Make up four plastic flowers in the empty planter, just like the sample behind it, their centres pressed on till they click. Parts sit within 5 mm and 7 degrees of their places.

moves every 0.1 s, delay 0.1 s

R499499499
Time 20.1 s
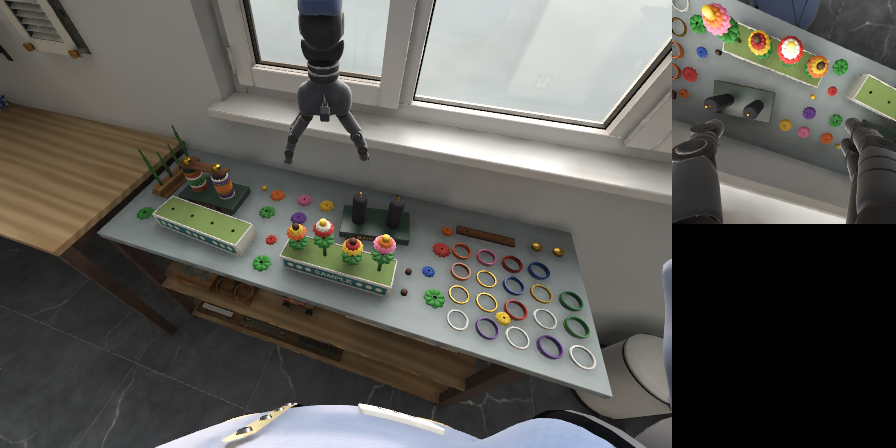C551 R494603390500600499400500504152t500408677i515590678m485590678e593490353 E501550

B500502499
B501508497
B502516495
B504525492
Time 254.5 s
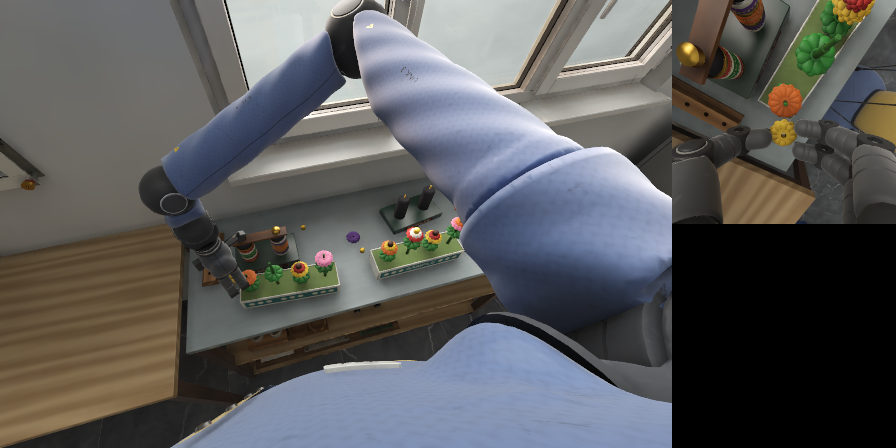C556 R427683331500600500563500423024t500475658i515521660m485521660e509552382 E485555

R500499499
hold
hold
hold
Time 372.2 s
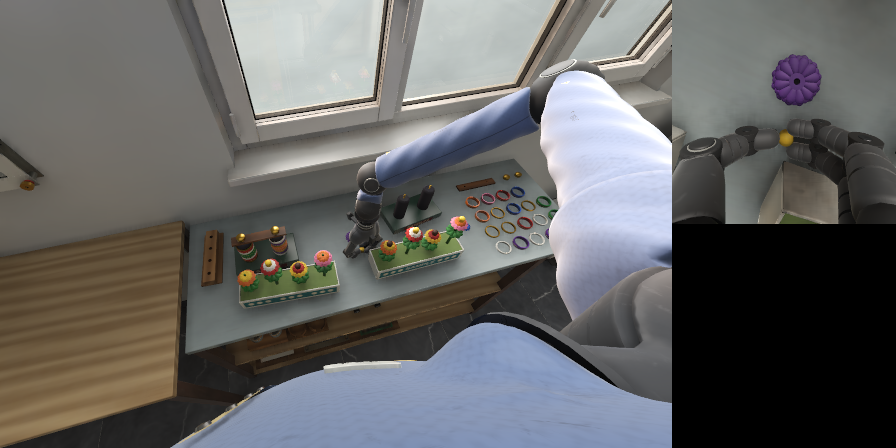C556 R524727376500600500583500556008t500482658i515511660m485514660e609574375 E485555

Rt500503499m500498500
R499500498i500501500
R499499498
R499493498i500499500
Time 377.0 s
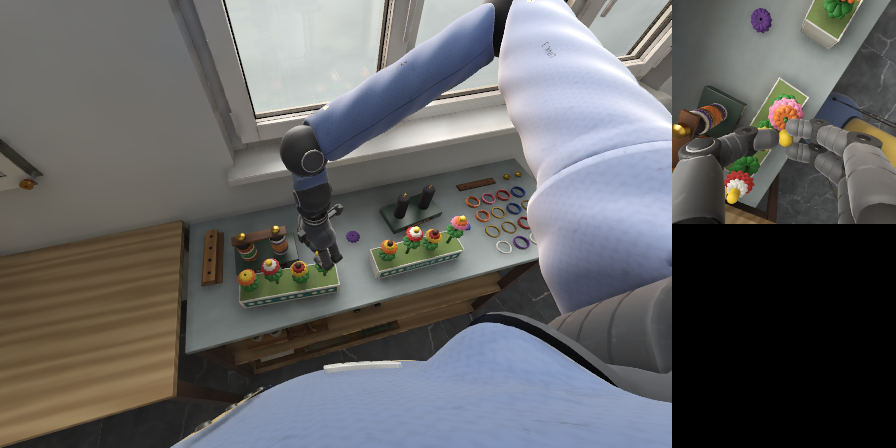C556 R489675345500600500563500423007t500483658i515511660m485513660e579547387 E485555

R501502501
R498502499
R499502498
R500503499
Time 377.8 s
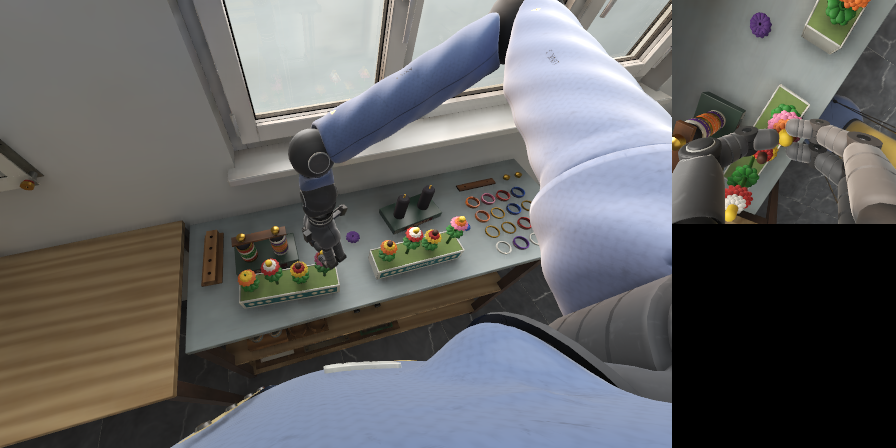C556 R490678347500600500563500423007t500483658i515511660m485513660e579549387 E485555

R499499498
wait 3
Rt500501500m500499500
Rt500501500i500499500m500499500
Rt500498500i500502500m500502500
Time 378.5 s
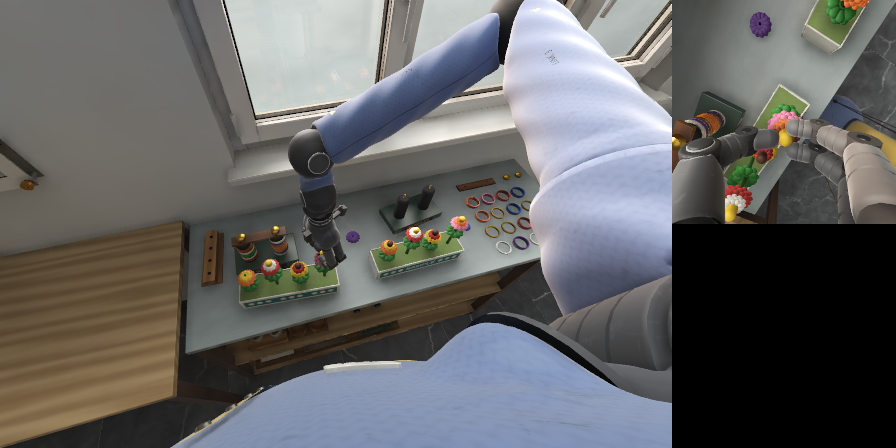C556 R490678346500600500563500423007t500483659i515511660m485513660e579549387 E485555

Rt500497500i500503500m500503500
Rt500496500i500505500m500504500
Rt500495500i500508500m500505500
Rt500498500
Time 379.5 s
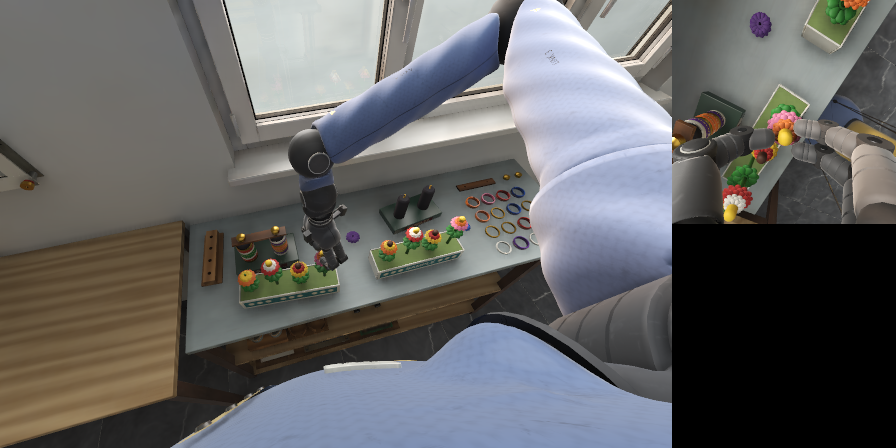C556 R490678346500600500563500423020t500478659i515520660m485520660e579549387 E485555

R499485499
R496487502
R493493506
R488497511
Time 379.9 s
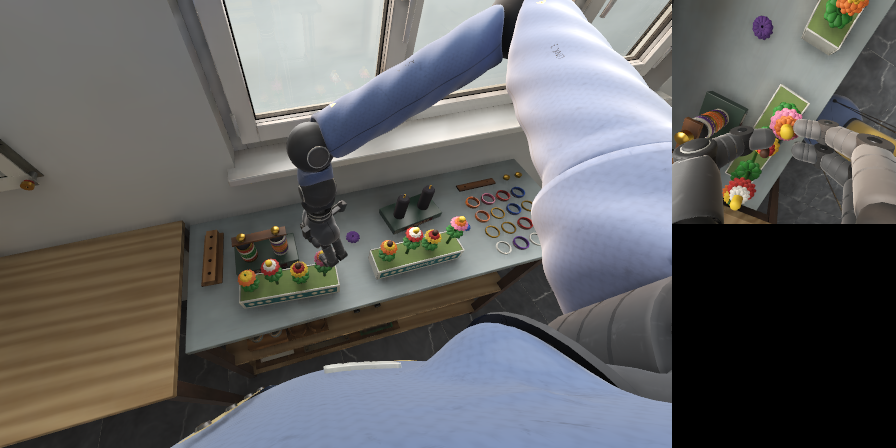C556 R489674348500600500563500423020t500478659i515520660m485520660e579546387 E485555

R486498513
R487500512
R491501509
R495504504
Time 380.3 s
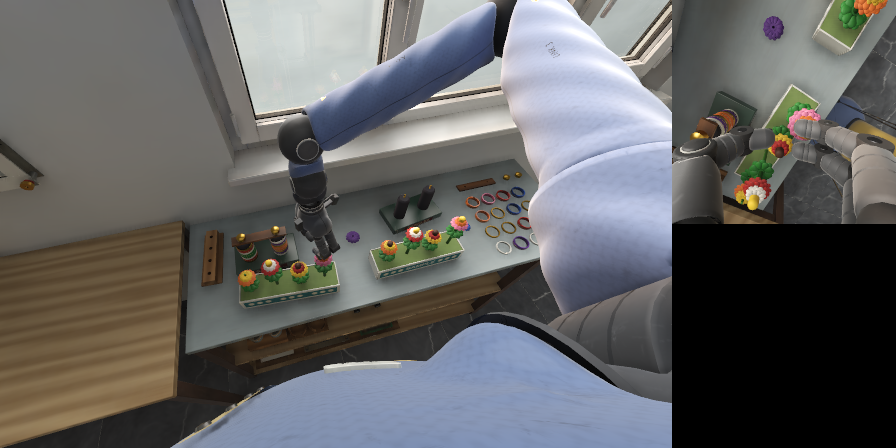C556 R484674353500600500563500423020t500478659i515520660m485520660e576546387 E485555

R498507500
R499508498e500505500
R499507499
R499507499
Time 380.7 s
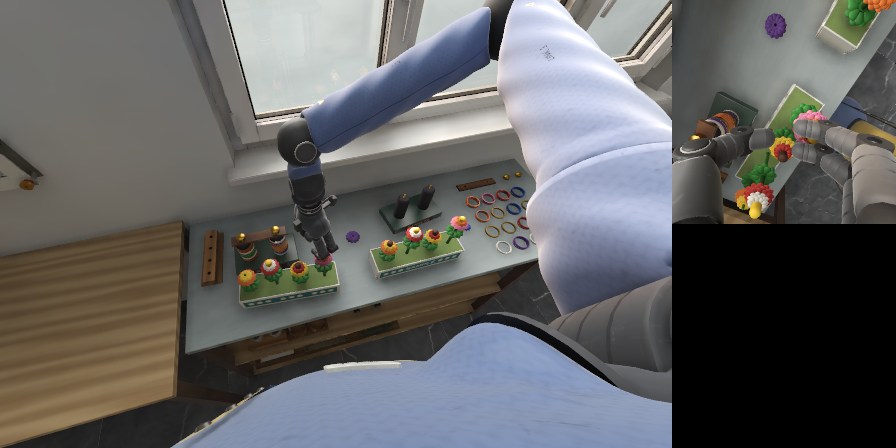C556 R484677354500600500563500423020t500478659i515520660m485520660e575547387 E485555

R499507499
R500509498
R500512499i500501501
R500515499
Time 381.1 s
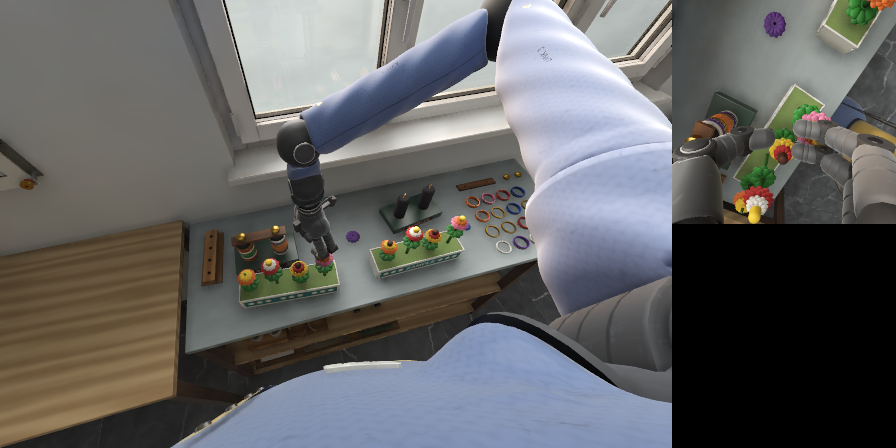C556 R484678354501600499563498423019t500478659i515519659m485520659e575548388 E485555

R500516499i500502502m500501502
R500516499i500502503
R500516499i500502504m500501503
Rm500501504
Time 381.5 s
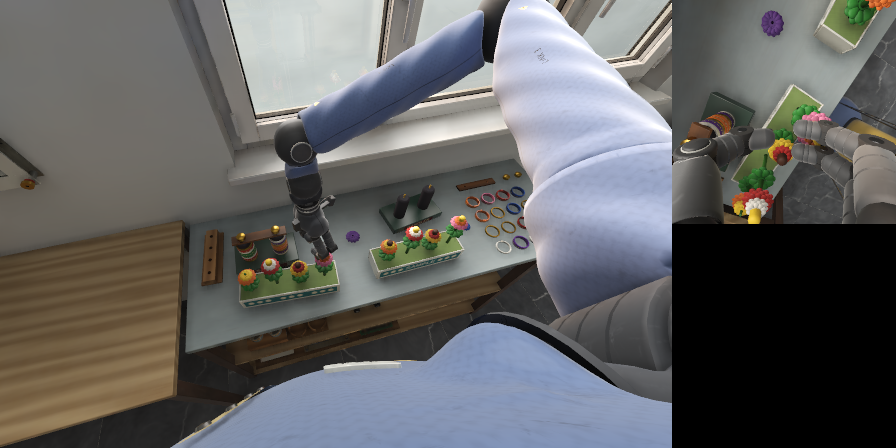C556 R484678355503600497563496423019t500478659i515520658m485520658e574548389 E485555

Ri500502505
Rm500501504
Rm500501504
R501515498t500498500i500505504m500504504
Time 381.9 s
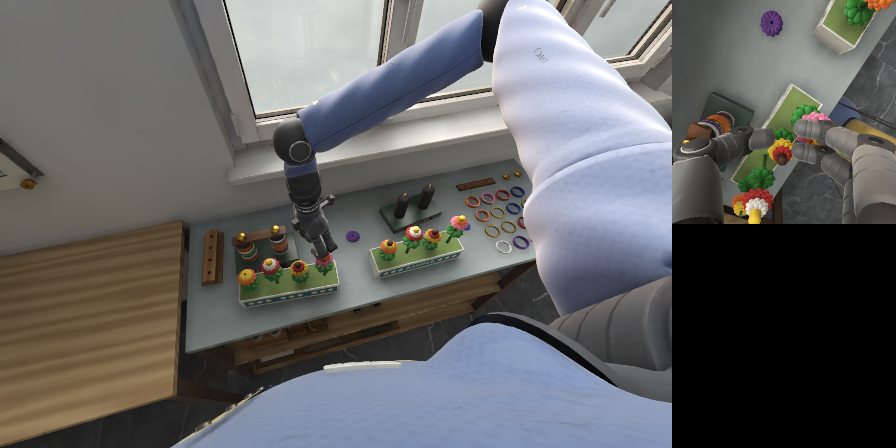C556 R484678355503600496563495423020t500478659i515520659m485520659e573548389 E485555

R500510498i500505504
R500505499t500498500i500505504m500504504
R500499499m500503503
R500494498
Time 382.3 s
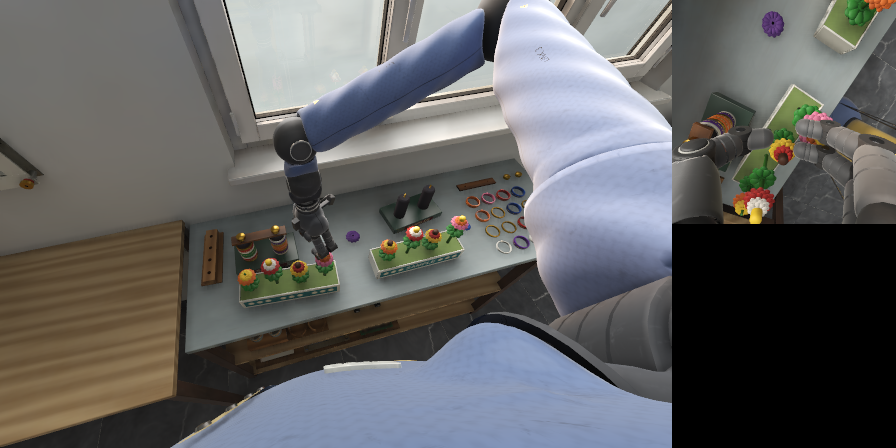C556 R484677354502600498563497423026t500476659i515524663m485524663e574548388 E485555

R500489497m500501500
R500485497i500500499m500500499
R502488494i500498497m500499497e507490499
R505494491i500498497
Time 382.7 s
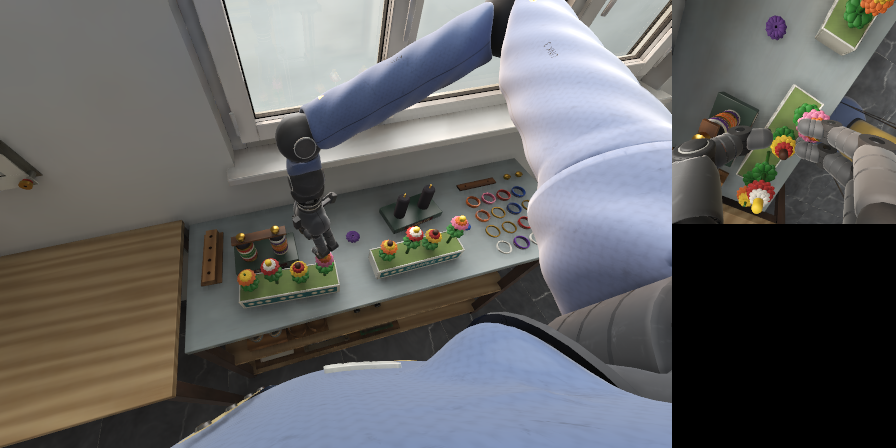C556 R484673353500600500563500423026t500476659i515524662m485524662e576545387 E485555

R510498486m500499498
R513500483
R512500485
R509502488
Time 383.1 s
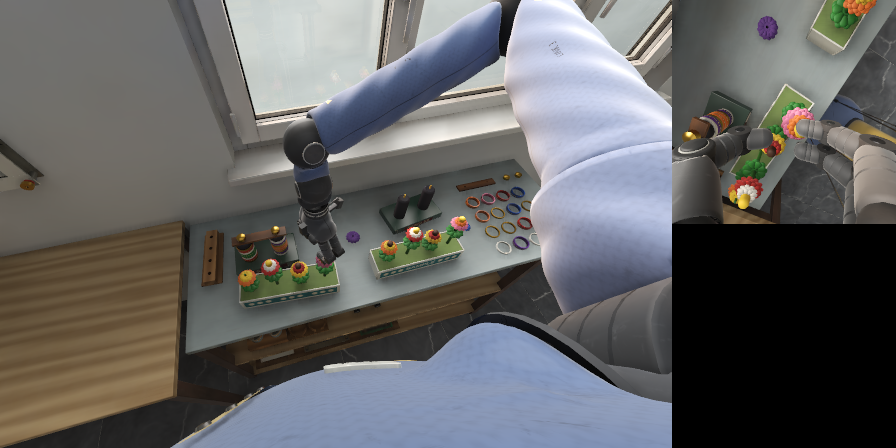C556 R489674348500600501563501423025t500476659i515523661m485523660e579545387 E485555

R504505493
R500509496
R499510498
R499509499
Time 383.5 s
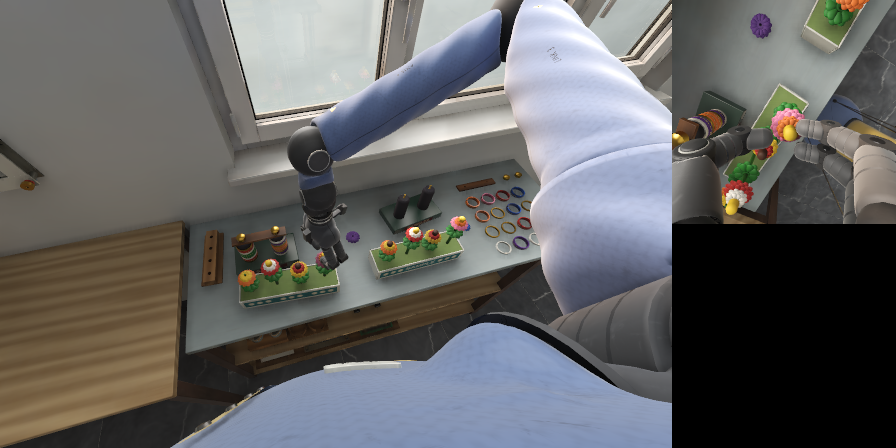C556 R490677346500600500563500423025t500476659i515523661m485523660e579548387 E485555

hold
hold
hold
hold
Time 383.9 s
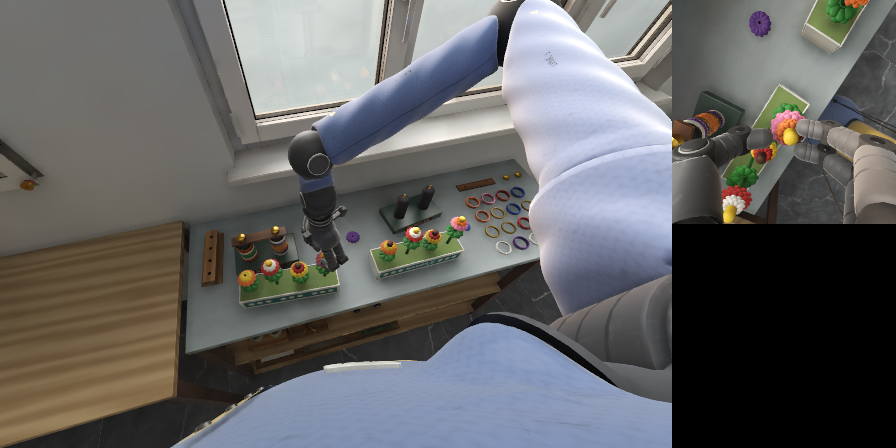C556 R490678346500600500563500423025t500476659i515523660m485523660e579550387 E485555

Rt500504500i500495500m500496500
Rm500495500
Rt500504500i500494500m500495500
Rt500503500i500494500m500495500
Rt500503500i500494500m500495500
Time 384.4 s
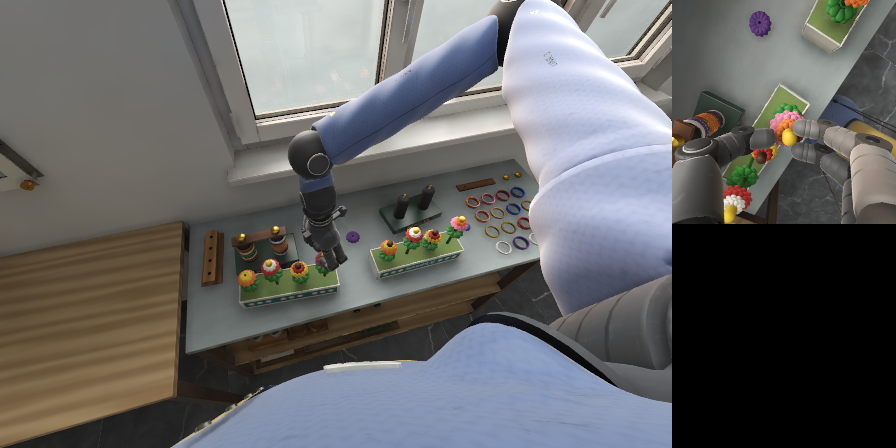C556 R490678346500600500563500423016t500480659i515518661m485519660e579550387 E485555

Rt500503500i500494500m500495500
Rt500504500i500494500m500495500
Rt500504500i500494500m500495500
Rt500500499i500499499m500499500
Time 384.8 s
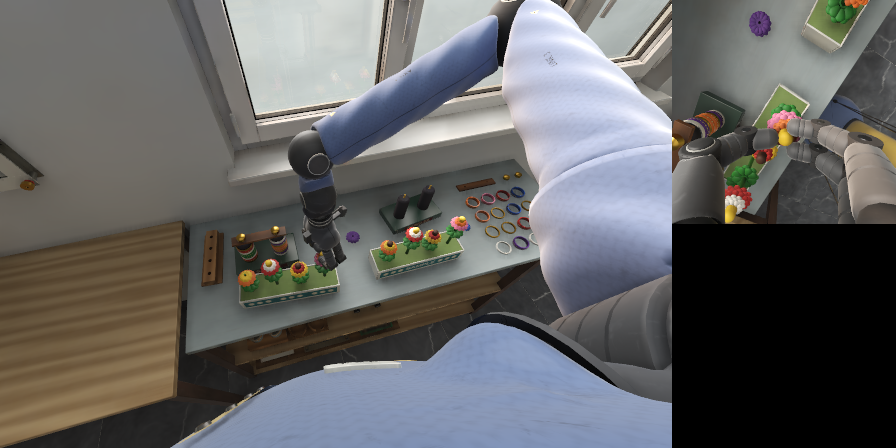C556 R490678346500600500563500423007t500483659i515511661m485513660e579549387 E485555

Rt500501498i500499498m500499499
Rt500502498i500499498
Rt500504499i500497499m500498499
Rt500503499
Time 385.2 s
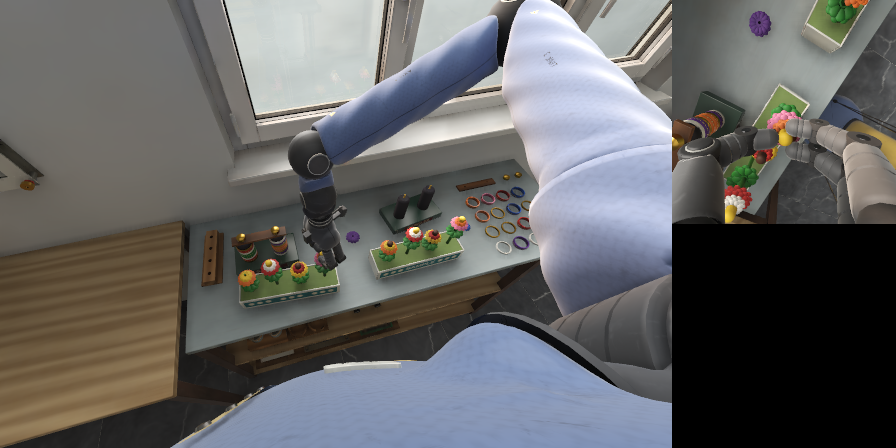C556 R490678346500600500563500423007t500483659i515511660m485513660e579550387 E485555

hold
Rm500497499
hold
hold
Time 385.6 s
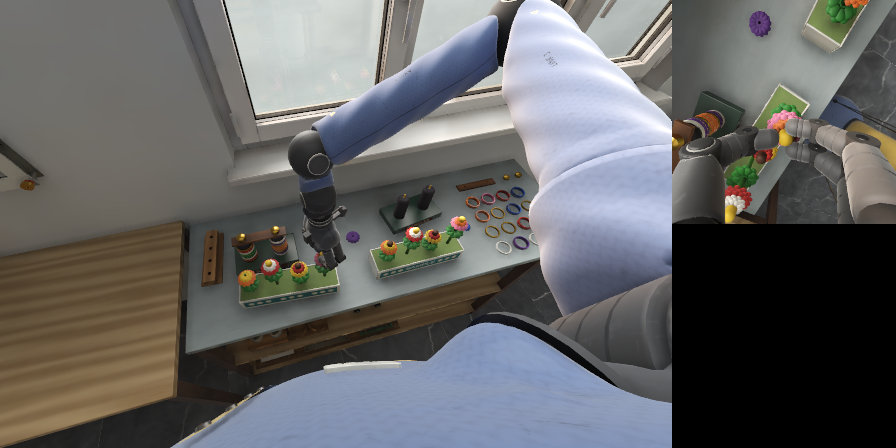C556 R490678346500600500563500423006t500483659i515510661m485513660e579550387 E485555

hold
R499498499
R499497499
R499496499
R499496499
hold
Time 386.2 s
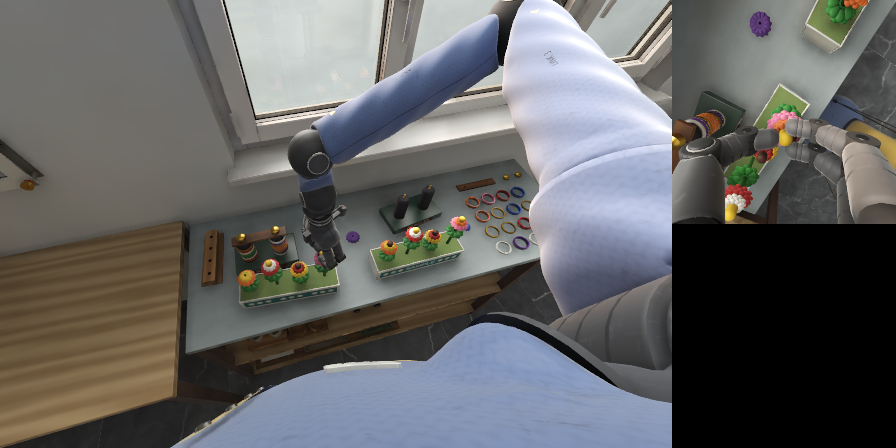C556 R490678346500600500563500423006t500483659i515510661m485513660e579549387 E485555

R499498499
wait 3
R499500499
R499501499
R499502498
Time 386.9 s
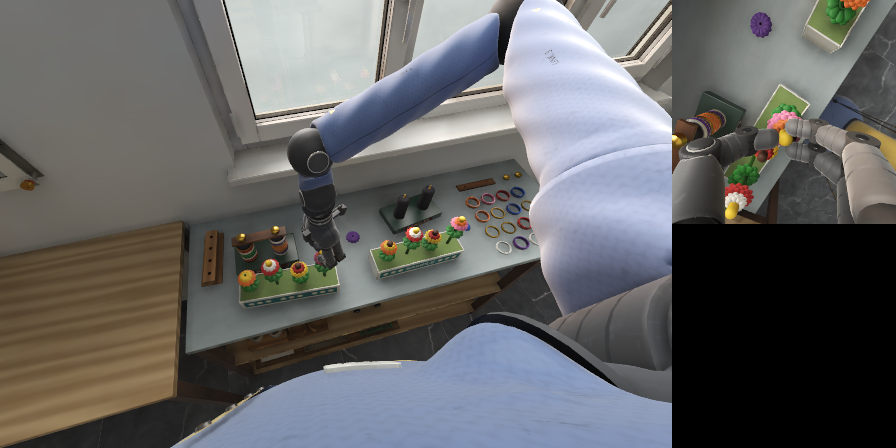C556 R490677347500600500563500423006t500483659i515510661m485513660e579549387 E485555

hold
hold
hold
R500499499t500501499i500499499m500499499
Rt500500499i500499500m500499500
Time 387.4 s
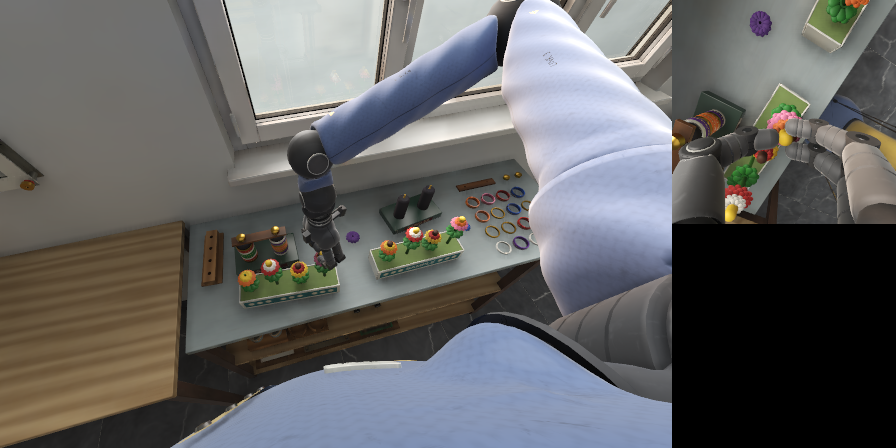C556 R490678346500600500563500423006t500483659i515510661m485513660e579549387 E485555

Rt500499500i500502500m500502500
Rt500497500i500503500m500503500
Rt500496500i500505500m500505500
Rt500494500i500510500m500507500
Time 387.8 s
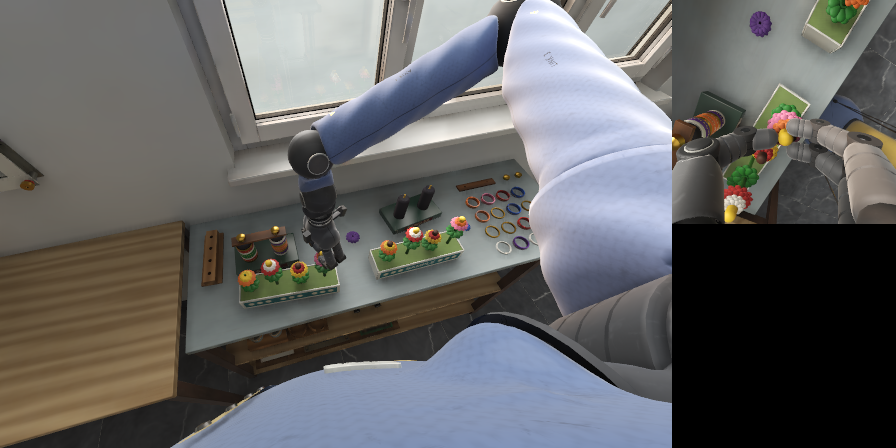C556 R490678346500600500563500423012t500480659i515513661m485515660e579550387 E485555

Rt500498500i500508500
Rm500503500
hold
hold
hold
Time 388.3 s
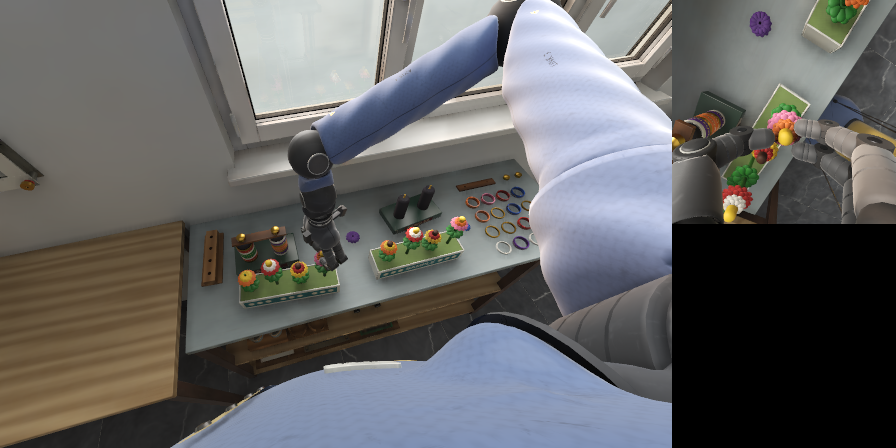C556 R490678346500600500563500423020t500478659i515521661m485520660e579550387 E485555

hold
R499492499t500493500i500507500m500508500
R499485499t500485502i500515502m500516502
R499477498t500483509i500522515m500523515e504482499
R499471498t500476517i500524516m500524517e505478498
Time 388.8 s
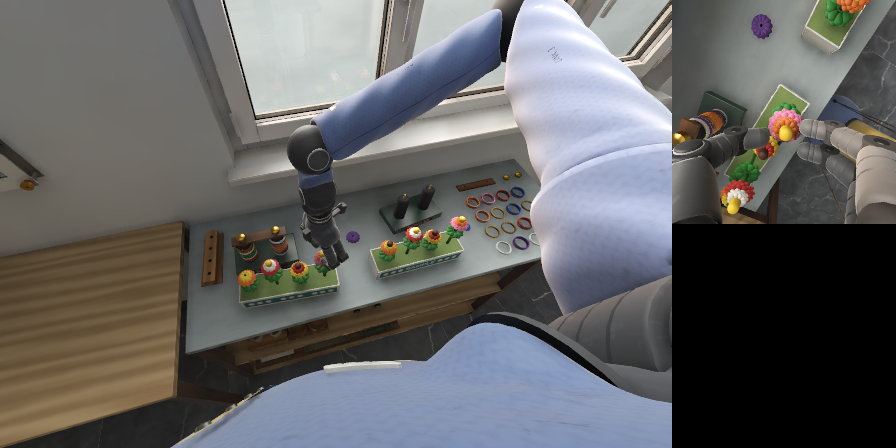C556 R490673346500600500563500423047t500465662i515535666m485535666e580546386 E485555

R499461499t500473514i500526512m500526512e509471497
R500454498t500471508i500526504m500525504e509467495
R500450499t500476502i500524501m500524501e509463494
R499455498t500484499i500516500e510466494
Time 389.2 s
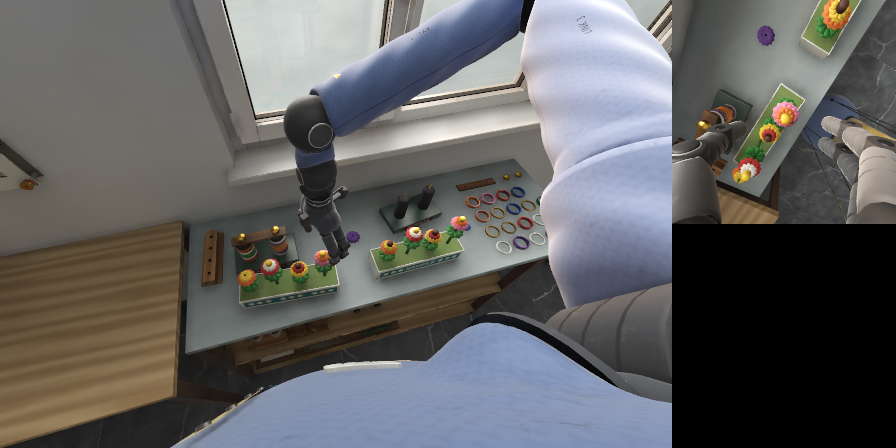C556 R490655346500600501563501423114t500431677i515567678m485567678e582531385 E485555

R499465498t500492499e506465493
R499475499e502464493
R499487499e501477495
hold
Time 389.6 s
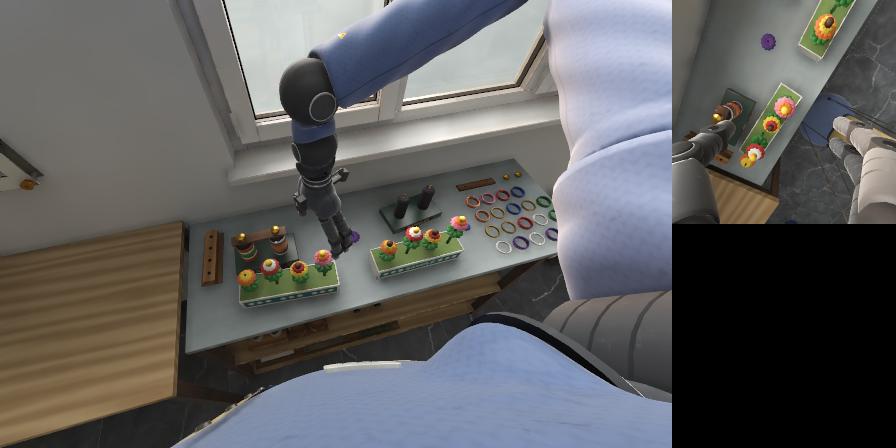C556 R490644347500600501563501423129t500423676i515575678m485575678e582517383 E485555

R499499499
hold
hold
B498497500
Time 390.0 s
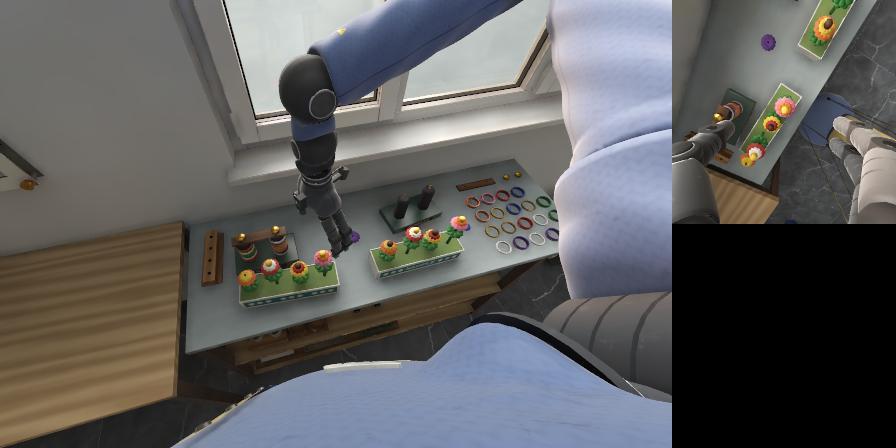C556 R490644347500600500563500423129t500423676i515575678m485575678e582517382 E485555

B494492500
B489486500
B485481500
B480476500
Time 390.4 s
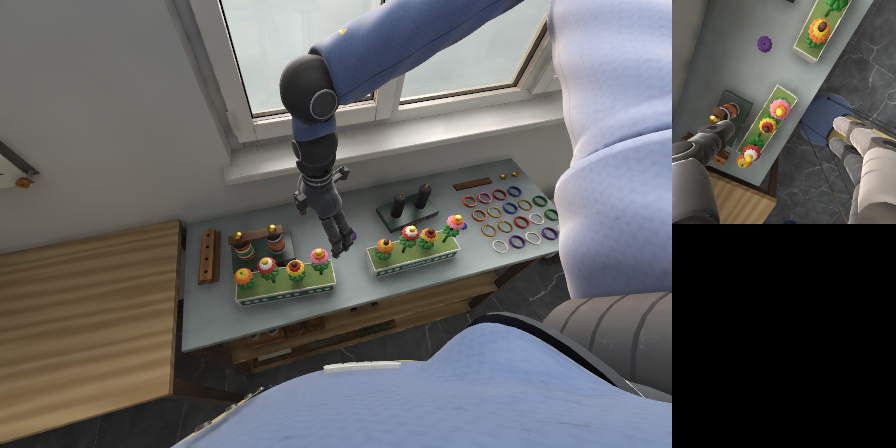C556 R491644346500600500563500423130t500423676i515575678m485575678e583517382 E485555

B476470500
B472465500
B469461500
B466456500
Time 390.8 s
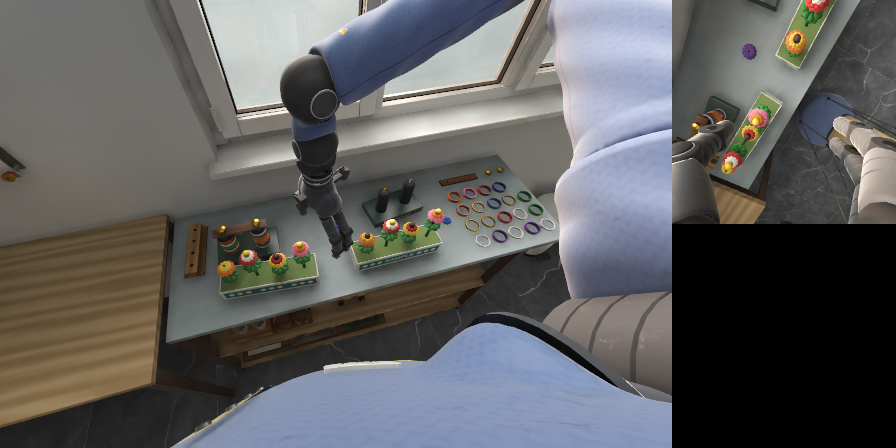C556 R490644346500600500563500423130t500423676i515575678m485575678e583517382 E485555

B464453500
B460450500
B458448500
B458446500
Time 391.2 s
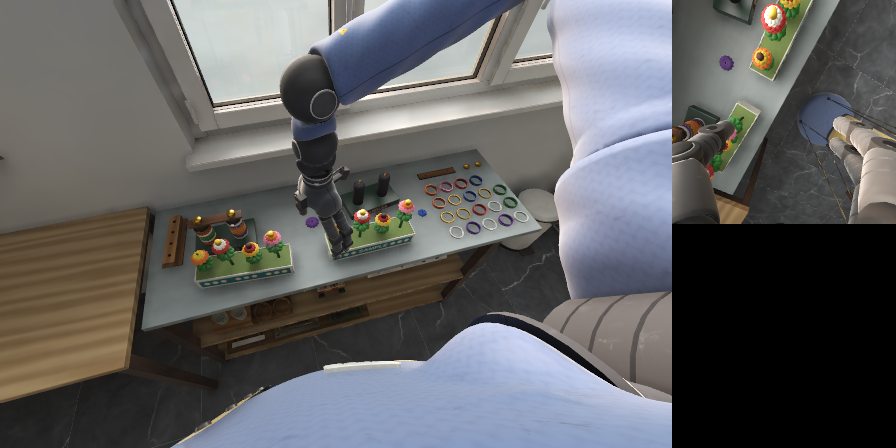C556 R490644346500600500563500423130t500423676i515575678m485575678e582517382 E485555

B457445500
B455444500
B456444500
B456444500
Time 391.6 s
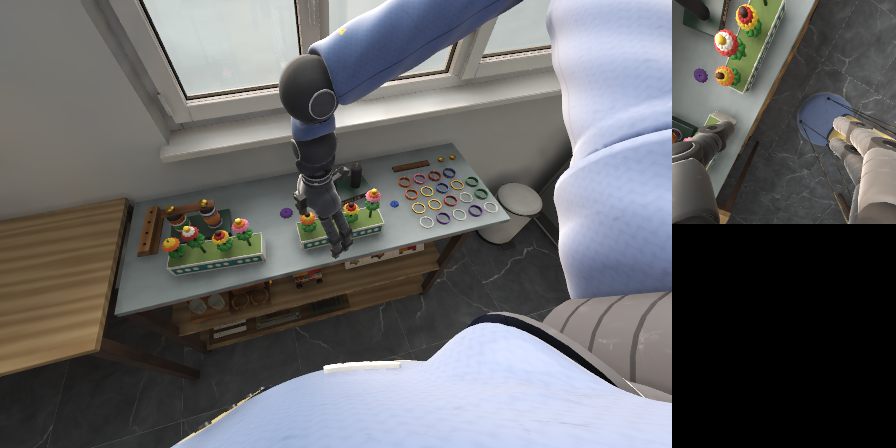C556 R490644347500600500563500423130t500423676i515575678m485575678e578517384 E485555

B457446500
B459448500
B461450500
B463453500
